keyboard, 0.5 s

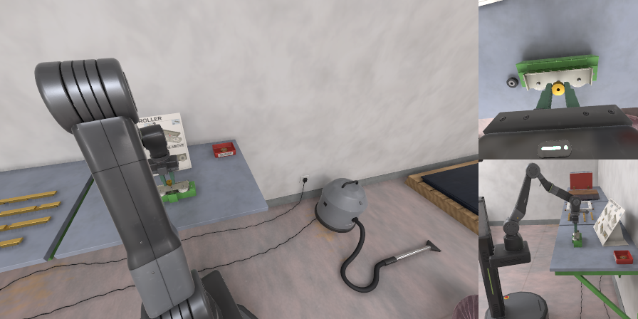R -300 543 556, 1 100 -1, 97 -1 26, 23. Base. Camera 1503, 0 60 80, 100 0 0

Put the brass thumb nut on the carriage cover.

> d2 f6 s2 x23
